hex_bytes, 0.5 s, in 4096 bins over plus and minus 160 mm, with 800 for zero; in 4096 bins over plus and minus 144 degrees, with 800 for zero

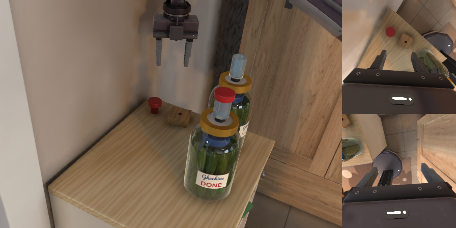R 372 275 997, 0 100 2, 52 -2 86, 110. L 37 423 851, 1 100 -1, 100 -1 7, 62. Base. Camera 609, 5 57 82, 100 -8 0

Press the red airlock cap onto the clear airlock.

80080080080080080000094064EC958018006576F3800800800
